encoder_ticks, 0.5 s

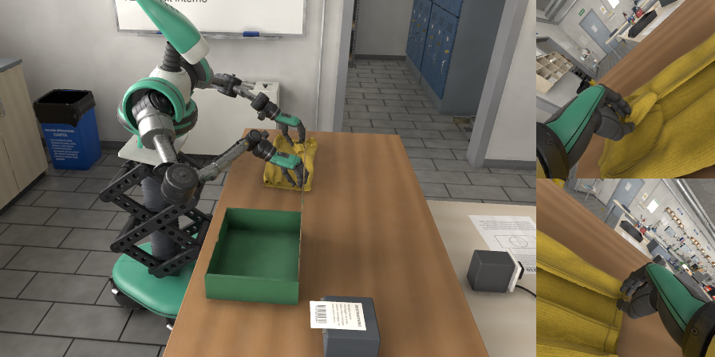R joints 52 54 -59 126 9 -76 72, 541 -166 825, 32 -3 -95, 94 -10 32, 15, tips 15 31 125, 20 61 125, 4 61 125, -13 62 122, -28 61 109. L joints 53 57 -57 129 18 -71 64, 523 148 833, 27 -1 -96, -96 8 -27, 17, tips 14 -30 125, 21 -61 125, 4 -63 126, -13 -62 122, -28 -63 109. Torso joints 180. Base. Camera 558 -1509 1597, -8 87 -49, 100 9 1
2645,2663,1378,3482,2152,1181,2873,15,15,31,125,20,61,125,4,61,125,-13,62,122,-28,61,109,2652,2696,1394,3517,2252,1242,2774,17,14,-30,125,21,-61,125,4,-63,126,-13,-62,122,-28,-63,109,180,0,0,2048

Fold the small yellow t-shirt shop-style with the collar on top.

2688,2666,1419,3490,2295,1133,2808,29,15,22,125,21,71,125,4,71,125,-13,72,122,-27,73,109,2698,2703,1425,3521,2386,1201,2708,30,15,-22,124,21,-72,125,4,-72,125,-13,-73,122,-28,-75,109,180,0,0,2048
